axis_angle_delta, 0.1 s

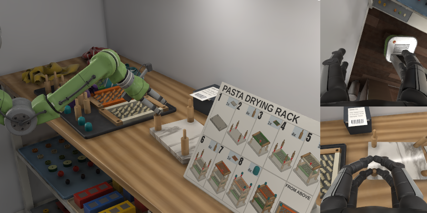R 502 -495 109, 60 -34 -73, -47 -88 3, 0, tips 18 -7 146, 18 6 146, -18 12 147, -18 -9 147. L 246 437 68, 0 0 -100, 0 -100 0, 126, tips 18 74 147, 18 -74 147, -18 -74 147, -18 74 147. Base. Camera -744 -1438 803, 73 55 -41, 58 -81 -5

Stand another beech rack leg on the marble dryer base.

right position: 0.1 0.0 -0.1; rotation: 0.02 0.09 1.00 0.6; gripper: 7.6; thumb: 0.0 -4.9 0.4; index: 0.0 5.0 0.3; middle: 0.0 4.6 0.1; ring: 0.0 -4.8 0.2
left position: 0.0 0.0 0.0
base: 0.0 0.0 0.0
